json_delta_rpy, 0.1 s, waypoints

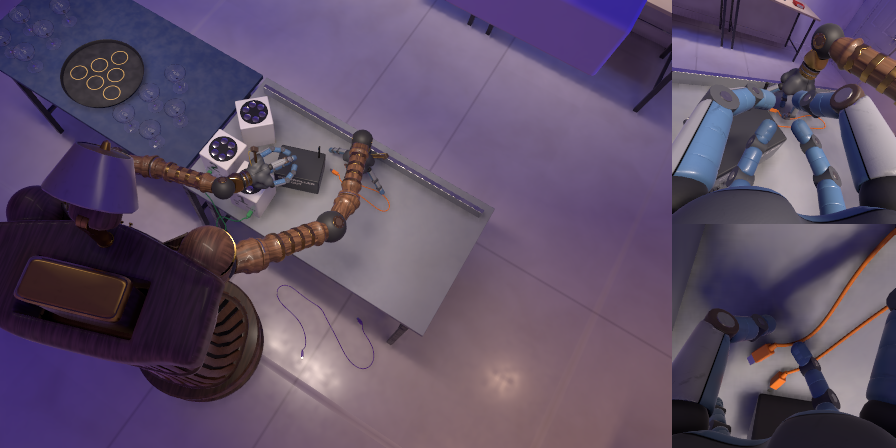R 763 -571 805, 0 0 -100, -87 48 0, 33, tips 0 -27 180, 145 0 159, 1 26 181, -146 0 157. L 619 -321 1066, 70 -67 -24, -8 -42 90, 34, tips 0 27 179, 27 0 179, 0 -27 179, -27 0 179. Base. Camera -277 -612 2877, 35 3 -93, 22 -97 5

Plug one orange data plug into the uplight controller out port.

{"right": {"position": {"x": 7.5, "y": 12.0, "z": 30.0}, "rotation": {"roll": 0.0, "pitch": 0.1, "yaw": 0.0}, "grip": 0.15, "thumb": {"thumb_x": 0.0, "thumb_y": 4.1, "thumb_z": -0.1}, "index": {"index_x": 1.6, "index_y": 0.0, "index_z": -1.1}, "middle": {"middle_x": 0.1, "middle_y": -1.5, "middle_z": -0.4}, "ring": {"ring_x": 0.7, "ring_y": 0.0, "ring_z": 0.3}}, "left": {"position": {"x": -0.9, "y": 0.5, "z": -0.4}, "rotation": {"roll": 0.6, "pitch": 0.5, "yaw": 0.0}, "grip": 0.18, "thumb": {"thumb_x": 0.0, "thumb_y": 0.1, "thumb_z": 0.4}, "index": {"index_x": -0.4, "index_y": 0.3, "index_z": 0.0}, "middle": {"middle_x": 0.0, "middle_y": 0.4, "middle_z": -0.1}, "ring": {"ring_x": 0.3, "ring_y": -0.1, "ring_z": -0.1}}, "base": {"forward": -0.3, "left": 0.0, "turn_left": 0.0}}
